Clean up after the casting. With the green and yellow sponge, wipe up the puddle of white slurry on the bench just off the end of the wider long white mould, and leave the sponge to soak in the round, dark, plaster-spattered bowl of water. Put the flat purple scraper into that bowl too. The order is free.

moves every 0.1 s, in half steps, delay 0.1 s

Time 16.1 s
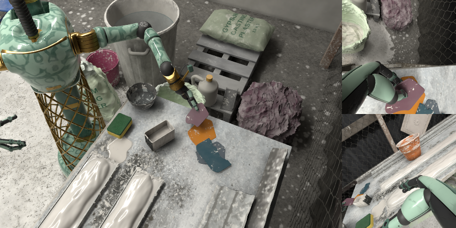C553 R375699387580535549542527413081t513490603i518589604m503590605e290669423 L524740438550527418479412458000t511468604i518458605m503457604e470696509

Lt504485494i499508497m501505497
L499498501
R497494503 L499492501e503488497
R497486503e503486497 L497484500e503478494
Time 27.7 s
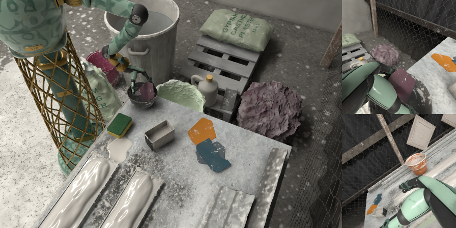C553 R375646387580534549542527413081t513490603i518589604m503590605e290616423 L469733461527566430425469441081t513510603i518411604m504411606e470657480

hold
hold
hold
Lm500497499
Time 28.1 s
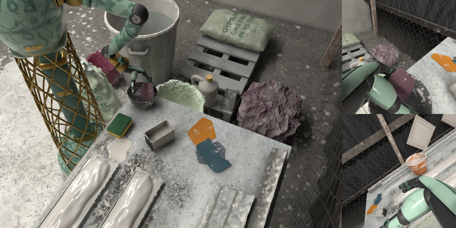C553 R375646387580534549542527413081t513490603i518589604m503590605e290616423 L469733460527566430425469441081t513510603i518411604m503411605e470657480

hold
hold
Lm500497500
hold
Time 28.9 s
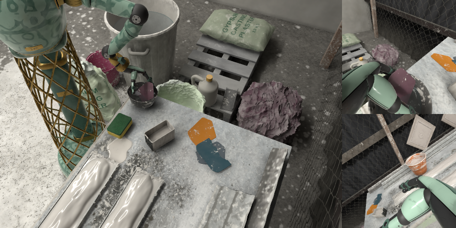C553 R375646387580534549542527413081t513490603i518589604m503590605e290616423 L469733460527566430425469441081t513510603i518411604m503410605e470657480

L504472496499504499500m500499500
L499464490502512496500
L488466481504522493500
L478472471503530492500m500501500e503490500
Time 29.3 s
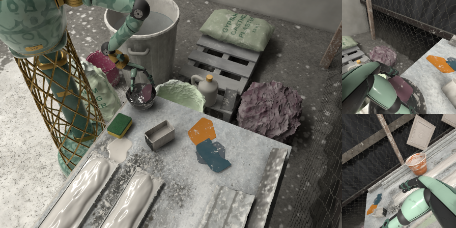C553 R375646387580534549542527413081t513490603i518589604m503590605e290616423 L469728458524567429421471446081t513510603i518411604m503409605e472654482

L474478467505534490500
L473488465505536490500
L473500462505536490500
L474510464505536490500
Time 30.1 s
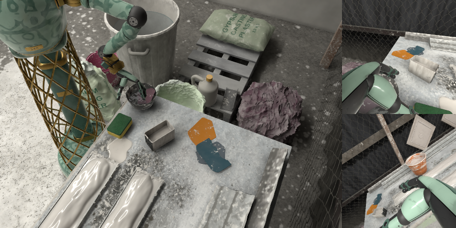C553 R375646387580534549542527413081t513490603i518589604m503590605e290616423 L458728442496571430401487493081t513510603i518411604m503410605e469655473

L477522464506536492500
L477522464505536490500
L476520462505536490500
L477520464505534490500
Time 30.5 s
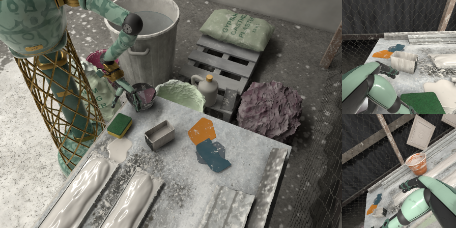C553 R375646387580534549542527413081t513490603i518589604m503590605e290616423 L452733434482574436402494520081t513510603i518411604m503410605e466657466

L478520465505534490500
L480518470506528492500
L485512478503520494500
L492506488502514496500
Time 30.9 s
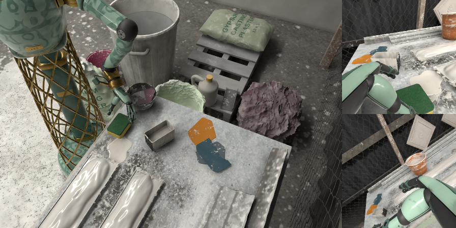C553 R375646386580534549542527413081t513490603i518589604m503590605e290616423 L447737426474578444409499542081t513510603i518411604m503410605e462657459

L497502497501506499500
L499500501
hold
hold
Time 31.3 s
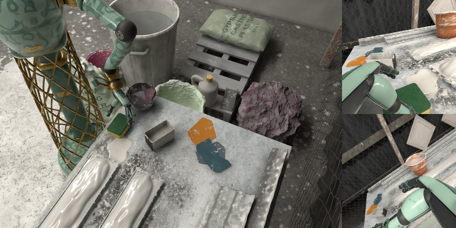C553 R375646387580534549542527413081t513490603i518589604m503590605e290616423 L447738425472579445411500545081t513510603i518411604m503410605e461657458

hold
hold
hold
hold
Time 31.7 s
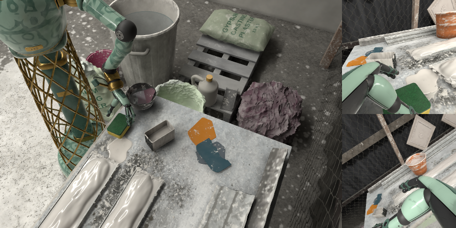C553 R375646387580534549542527413081t513490603i518589604m503590605e290616423 L447738425472579445411500545081t513510603i518411604m503410605e461657458

hold
hold
hold
hold
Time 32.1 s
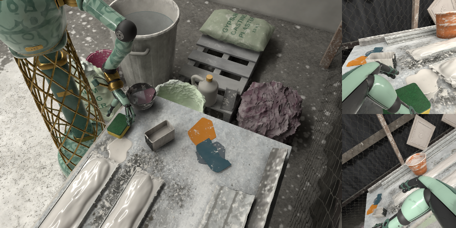C553 R375646387580534549542527413081t513490603i518589604m503590605e290616423 L447738425472579445411500545081t513510603i518411604m503410605e461657458

hold
L496522501496500501500
L491544503493502504500
L493548504
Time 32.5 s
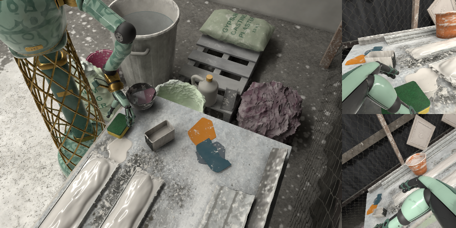C553 R375646387580534549542527413081t513490603i518589604m503590605e290616423 L446741425471578444411500545081t513510603i518411604m503410605e461659458

L497540503
L500522503
L500506503
hold
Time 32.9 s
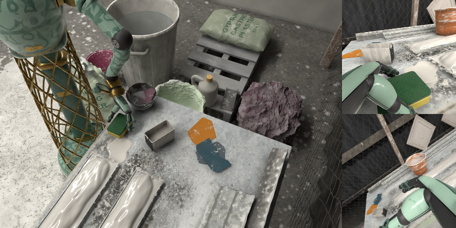C553 R375646387580534549542527413081t513490603i518589604m503590605e290616423 L446748425470577443411500546081t513510603i518411604m503410605e457667459

hold
hold
hold
Lt500493501i500503501m500504500
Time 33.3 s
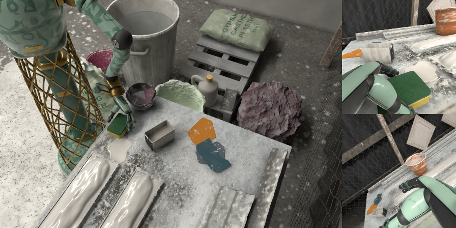C553 R375646387580534549542527413081t513490603i518589604m503590605e290616423 L446748425470577443411500546081t513510603i518411604m503410605e457667459

Lt500484501i500512501m500512500
Lt500485501m500512500
Lt500488500i500511500m500512500
Lt500494500i500509500m500511500
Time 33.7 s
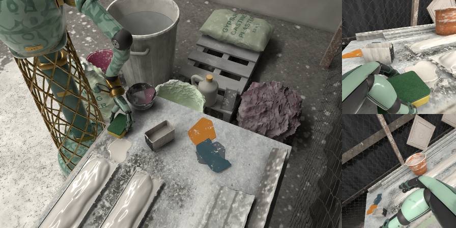C553 R375646387580534549542527413081t513490603i518589604m503590605e290616423 L446748425470577443411500546062t513496605i518422606m503421605e457667459

Li500505500m500505500
Li500504500m500505500
Lt500495500i500501500m500501500
Lt500489500i499504500m500503500
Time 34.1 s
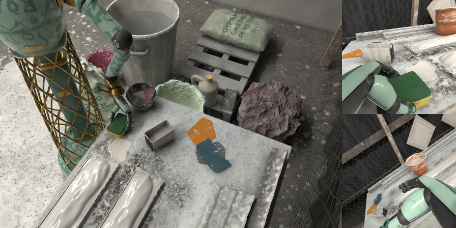C553 R375646387580534549542527413081t513490603i518589604m503590605e290616423 L446748425470577443411500546055t513495604i518427606m503427606e457667459

Lt501482499i499509500m500505499
Lt501482498i500510499m500506499
Lt501484497i500510499m500507499
Lt500489498m500507499
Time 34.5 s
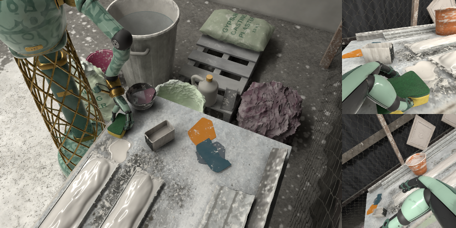C553 R375646387580534549542527413081t513490603i518589604m503590605e290616423 L445748425470577443411500546042t513485604i518432605m503429605e457667459

Lt500493500i500506500
Lt500496500i500504500m500504500
Lt500497500i500503500
Lt500497500
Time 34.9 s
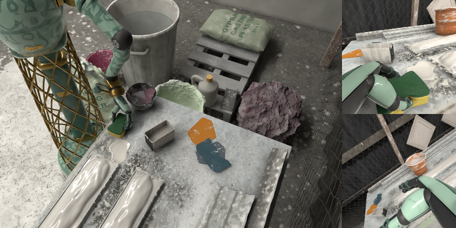C553 R375646387580534549542527413081t513490603i518589604m503590605e290616423 L446748425470577443411500546040t513485605i518433605m503432605e457667459

Lt500497500i500502500m500503500
Lt500497500
Li500502500
Lt500497500
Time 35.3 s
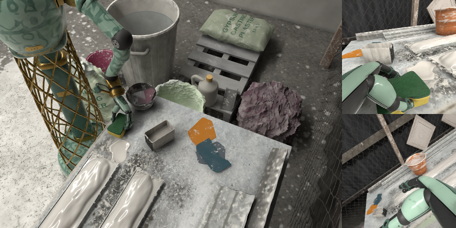C553 R375646387580534549542527413081t513490603i518589604m503590605e290616423 L446748425470577443411500546043t513488605i518432606m503432606e457667459

Li500502500m500502500
hold
Lt500496499
hold
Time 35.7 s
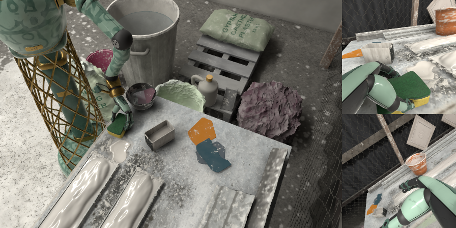C553 R375646387580534549542527413081t513490603i518589604m503590605e290616423 L446748425470577443411500546045t513489605i518431606m503431606e457667459

hold
hold
hold
L502484490
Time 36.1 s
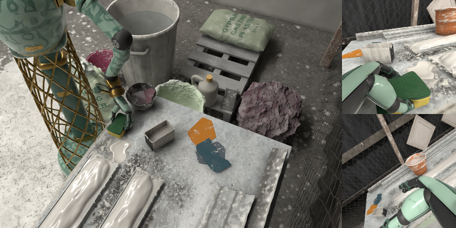C553 R375646387580534549542527413081t513490603i518589604m503590605e290616423 L446748425470577443411500546046t513490604i518431606m503431606e457667459

L505472473501500499500
L512478448503500497500
L516492430506500497500
L515502423506498497500
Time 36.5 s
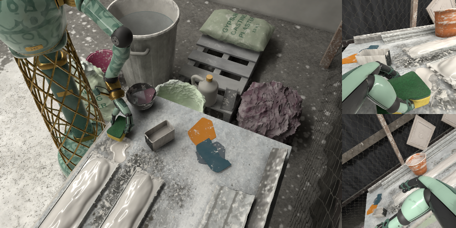C553 R375646387580534549542527413081t513490603i518589604m503590605e290616423 L447744417471578445411500546046t513490604i518431606m503431606e458662456

L515508428504498496500
L510518452503500497500
L505526479
L502518496
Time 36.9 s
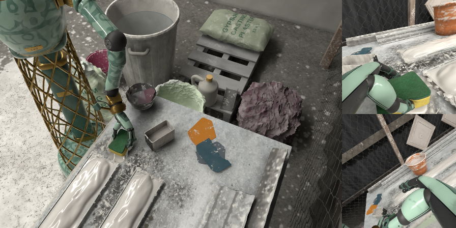C553 R375647386580534549542527413081t513490603i518589604m503590605e290616423 L450747403473580447411500546046t513490604i518431606m503431606e453662450

hold
hold
hold
hold
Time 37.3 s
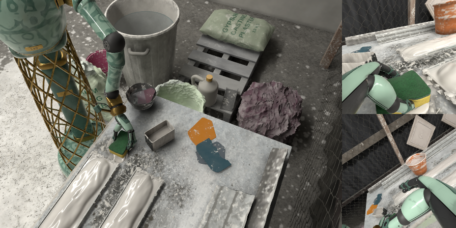C553 R375646387580534549542527413081t513490603i518589604m503590605e290616423 L450749403473580447411500546046t513490604i518431606m503431606e452664450

L499498501
L493484501
L483470499
L459478494
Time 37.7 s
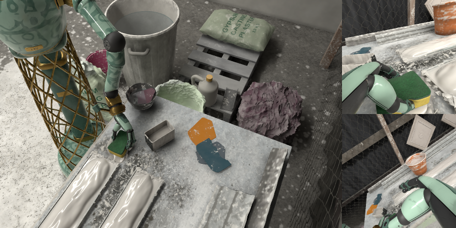C553 R375647386580534549542527413081t513490603i518589604m503590605e290616423 L449746403473580447411500546046t513490604i518431606m503431606e452663450

L441498492
L453516494
L477526499
L493520501
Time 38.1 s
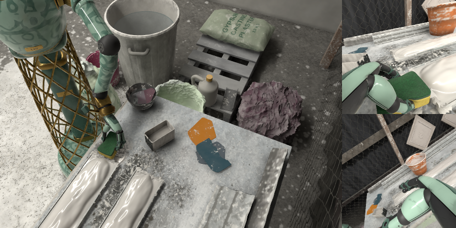C553 R375646386580534549542527413081t513490603i518589604m503590605e290616423 L439747401473580447411500546046t513490604i518431606m503431606e448663447

hold
hold
L501498501
L509482497
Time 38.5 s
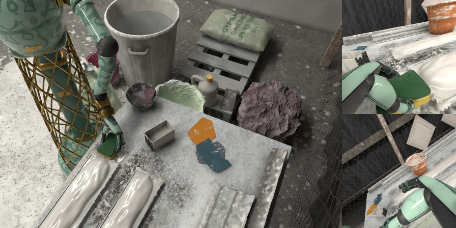C553 R375646387580534549542527413081t513490603i518589604m503590605e290616423 L439749401473580447411500546046t513490604i518431606m503431606e446665447

L524468491
L549478479
L565496472
L552516479
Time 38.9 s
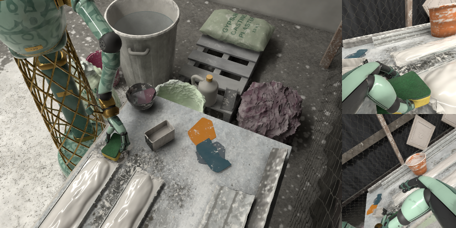C553 R375647386580534549542527413081t513490603i518589604m503590605e290616423 L446744397473580447411500546046t513490604i518431606m503431606e450661447

L527530491
L510522499
hold
hold
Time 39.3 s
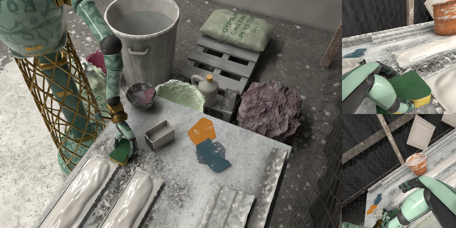C553 R375646387580534549542527413081t513490603i518589604m503590605e290616423 L452749395473580447411500546047t513490604i518431606m503431606e449665449

L501502504
L506502519
L507502534
L500500541
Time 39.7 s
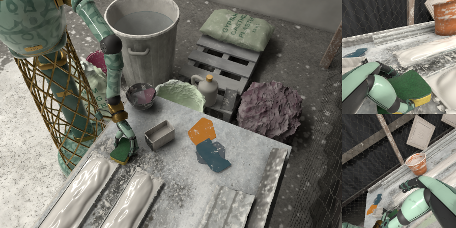C553 R375646386580534549542527413081t513490603i518589604m503590605e290616423 L452749396473580447411500546047t514490604i518431606m504431606e449665449

L487500542
L473500536
L464500531
L460500527
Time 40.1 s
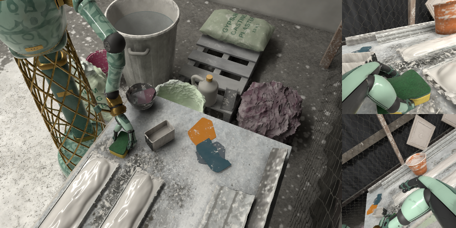C553 R375646387580534549542527413081t513490603i518589604m503590605e290616423 L449749404473580447411500545046t513490604i518431606m504431606e452664451

L458502520
L462502500
L468500481
L484500471
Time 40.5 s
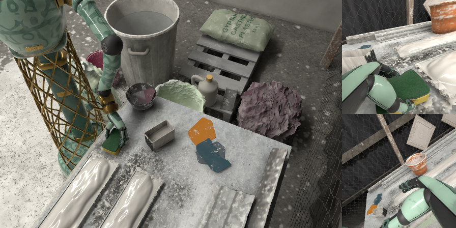C553 R375646387580534549542527413081t513490603i518589604m503590605e290616423 L442749406473580447411500545046t513489604i518431606m504431606e449665449

L500500467
L518500472
L529498481
L526484489
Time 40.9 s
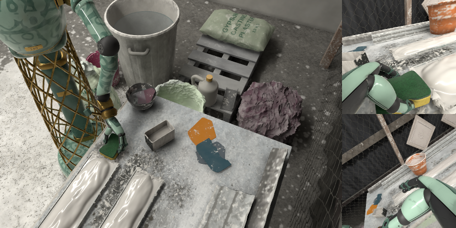C553 R375646386580534549542527413081t513490603i518589604m503590605e290616423 L443749399473580447411500546046t513490604i518431606m503431606e447665448

L519472494
L530482488
L542500483
L531514490
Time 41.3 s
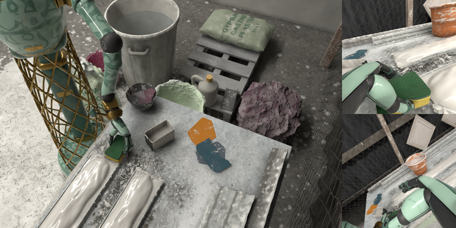C553 R375647386580534549542527413081t513490603i518589604m503590605e290616423 L449745396473580447411500546046t513490604i518431606m503431606e450661448

L514522498
L503516500
hold
hold
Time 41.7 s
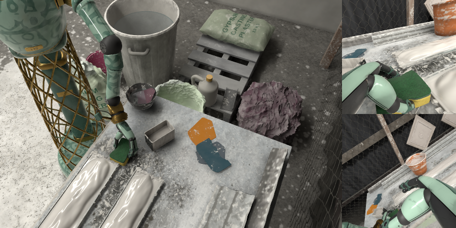C553 R375646387580534549542527413081t513490603i518589604m503590605e290616423 L452749395473580447411500546046t513490604i518431606m503431606e449665449

L500498503
L500482508
L501462516
L501446527e538452508
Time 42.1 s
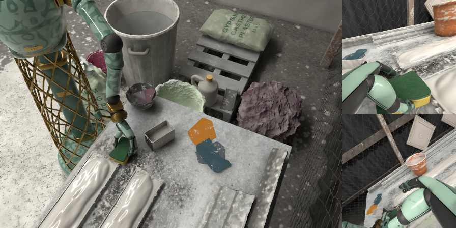C553 R375647386580534549542527413081t513490603i518589604m503590605e290616423 L452746395473580447411500546046t513490604i518431606m503431606e450663449

L499438540
L501440557
L502446569
L502450575
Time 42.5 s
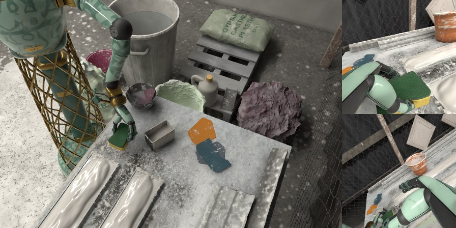C553 R375646387580534549542527413081t513490603i518589604m503590605e290616423 L452733405473580447411500545046t513490604i518431606m503431606e459652452

L501456571
L500468555
L500478538
L499490520
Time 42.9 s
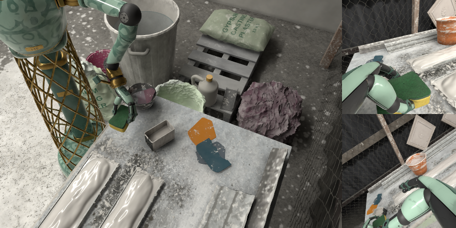C553 R375646387580534549542527413081t513490603i518589604m503590605e290616423 L452725418473580447411500546046t513490604i518431606m503431606e466644460

hold
L499500501
hold
L501498504
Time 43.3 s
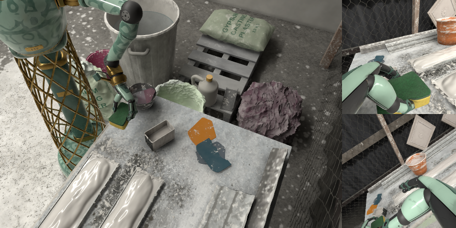C553 R375646386580534549542527413081t513490603i518589604m503590605e290616423 L452724419473580447411500546046t513490604i518431606m503431606e467643462

L505498514504506496500
L509498524509512492500
L513498537510516488500
L517496544513522485500
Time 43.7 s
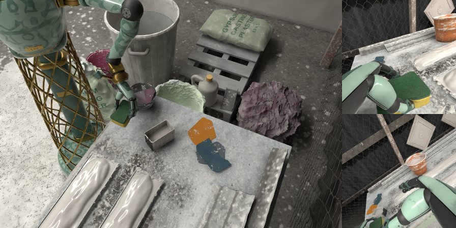C553 R375646387580534549542527413081t513490603i518589604m503590605e290616423 L454724423473584452414502551046t513490604i518431606m503431606e468641463

L518496549516524482500
L520496550518526481500
L520496550517526484500
L520496550517524484500
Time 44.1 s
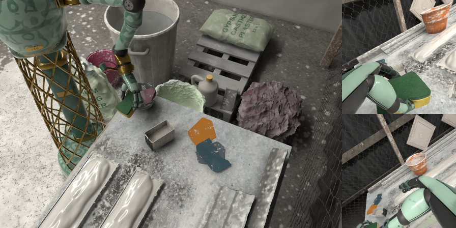C553 R375646387580534549542527413081t513490603i518589604m503590605e290616423 L458723434477592467426505567046t513490604i518431606m503431606e470636467

L518498552516524482500
L517498550516526482500
L518496549518526481500
L518496549518524481500
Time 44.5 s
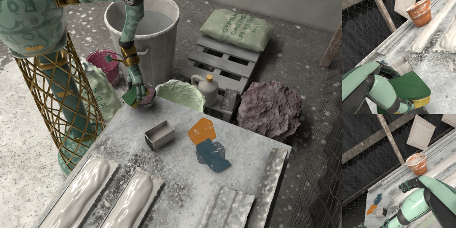C553 R375646387580534549542527413081t513490603i518589604m503590605e290616423 L463723445485597483441505580046t513490604i518431606m503431606e470631469

L517500550516524482500
L515506549516524482500
L510530537513520485500
L503556527510514490500
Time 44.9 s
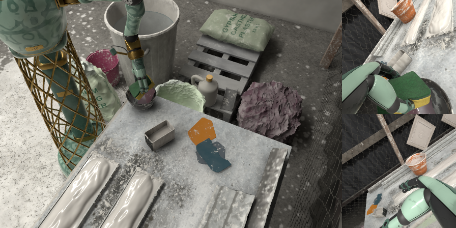C553 R375646387580534549542527413081t513490603i518589604m503590605e290616423 L467724456497600496457502590046t513490604i518431606m503431606e469629467

L497562514506508495500
L494554503
L493542498
L490530498
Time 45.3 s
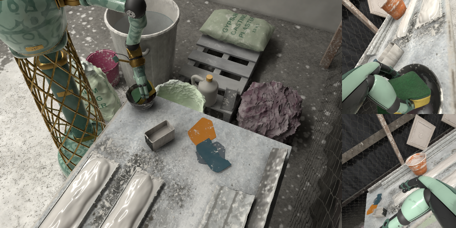C553 R375646387580535549542527413081t513490603i518589604m503590605e290616423 L467737458500600500461500592046t513490604i518431606m503431606e470641468

L493516498
hold
hold
hold
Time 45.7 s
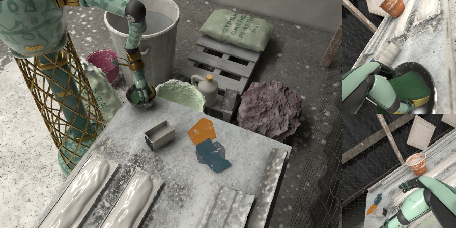C553 R375646387580534549542527413081t513490603i518589604m503590605e290616423 L467740458500600500461500592046t513490604i518431606m503431606e469645467

hold
hold
hold
hold
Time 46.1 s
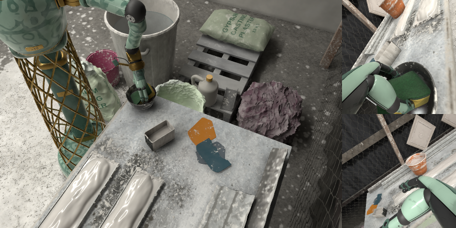C553 R375646387580534549542527413081t513490603i518589604m503590605e290616423 L467740458500600500461500592046t513490604i518431606m503431606e469645467

Lt500496500i500501499
Lt500501501i500497500m500497500
Lt500508500i500491500m500491499
Lt500510500i500490500m500490499
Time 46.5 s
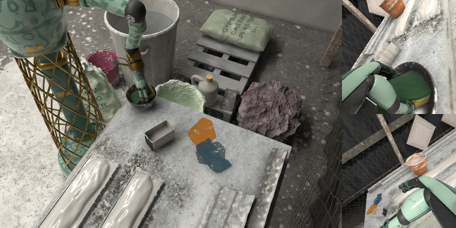C553 R375646387580534549542527413081t513490603i518589604m503590605e290616423 L467740458500600500461500592052t513493605i518428605m503428606e469645467

Lt500509499i500492499m500492499
Li500496500
Lt500502500m500498500
hold
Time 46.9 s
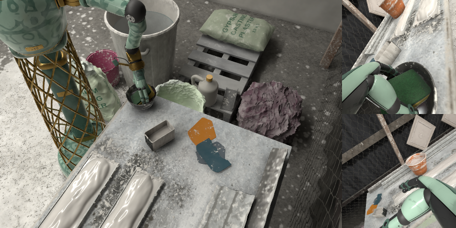C553 R375646387580534549542527413081t513490603i518589604m503590605e290616423 L467740458500600500461500592070t513502604i518419605m503420605e469645467

L499500501i500501500
Lt500499500
hold
hold
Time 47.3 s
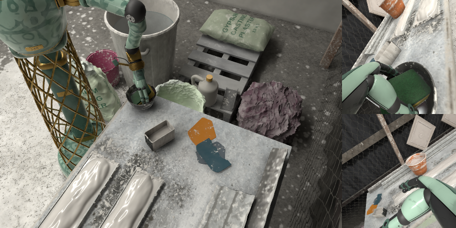C553 R375646387580534549542527413081t513490603i518589604m503590605e290616423 L467740458500600500461500592070t513502604i518420605m503419605e469645467

hold
hold
L499492501
L499470501
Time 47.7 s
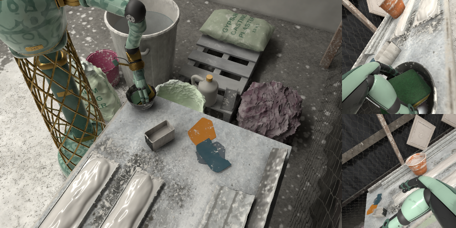C553 R375646387580534549542527413081t513490603i518589604m503590605e290616423 L467739458500600500461500592070t513502604i518420605m503419605e469645467

L500452500499498501500
L507442493498496504500
L519440482496494507500
L537442463491488514500
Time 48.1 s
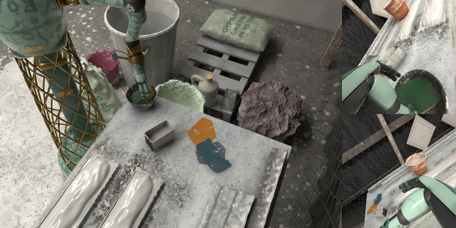C553 R375646387580534549542527413081t513490603i518589604m503590605e290616423 L468729456498600499459500591070t513502604i518420605m503419605e470636468

L553446448488482522500
L558450442487480524500
L555456448487480521500
L544466462490484515500
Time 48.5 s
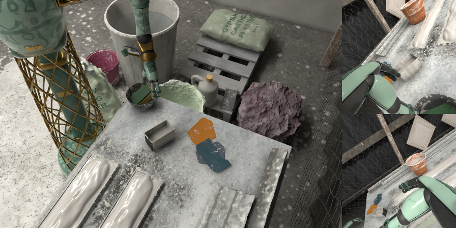C553 R375646387580534549542527413081t513490603i518589604m503590605e290616423 L479717444483598489448500585070t513502604i518420605m503419605e469623471

L526478475493490510500
L509490489
hold
hold
